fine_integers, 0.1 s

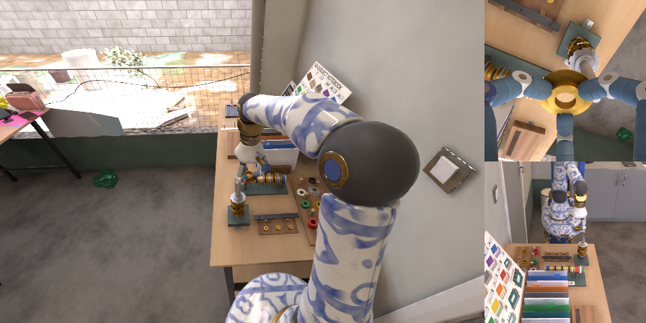R 476 100 250, 0 0 -100, 8 100 0, 30, tips 0 -23 132, 19 11 131, -21 11 132. Base. Camera 23 147 735, 73 -4 -68, -5 -100 0
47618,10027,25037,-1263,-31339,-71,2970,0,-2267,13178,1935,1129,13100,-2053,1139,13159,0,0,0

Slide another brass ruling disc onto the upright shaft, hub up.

47395,13262,24613,-1244,-31339,-161,1524,0,-1469,12766,1085,546,12634,-1021,472,12601,0,1,0
